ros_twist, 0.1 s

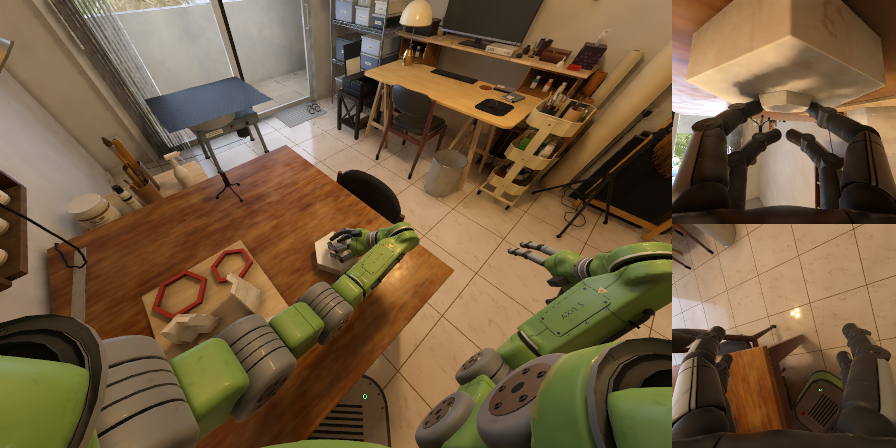R 399 -519 193, 44 -15 -88, -81 -48 -33, 126, tips 18 -74 147, 18 74 147, -18 74 147, -18 -74 147. L 551 23 68, 26 78 -56, -95 32 0, 47, tips 18 32 146, 18 -31 147, -18 -10 145, -18 10 145. Base. Camera 109 0 733, 63 2 -78, 4 -100 0

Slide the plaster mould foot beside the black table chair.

right_twist: {linear: {x: 0.000, y: 0.000, z: 0.000}, angular: {x: 0.00, y: 0.00, z: 0.00}}
right_gripper: {position: 0.126}
right_thumb: {thumb_x: 0.000, thumb_y: 0.000, thumb_z: 0.000}
right_index: {index_x: 0.000, index_y: 0.000, index_z: 0.000}
right_middle: {middle_x: 0.000, middle_y: 0.000, middle_z: 0.000}
right_ring: {ring_x: 0.000, ring_y: 0.000, ring_z: 0.000}
left_twist: {linear: {x: 0.000, y: 0.000, z: 0.000}, angular: {x: 0.00, y: 0.00, z: 0.00}}
left_gripper: {position: 0.060}
left_thumb: {thumb_x: 0.000, thumb_y: 0.074, thumb_z: -0.002}
left_index: {index_x: 0.000, index_y: -0.073, index_z: -0.001}
left_middle: {middle_x: 0.000, middle_y: -0.117, middle_z: 0.013}
left_ring: {ring_x: 0.000, ring_y: 0.117, ring_z: 0.014}
cmd_vel: {linear: {x: 0.000, y: 0.000}, angular: {z: 0.00}}
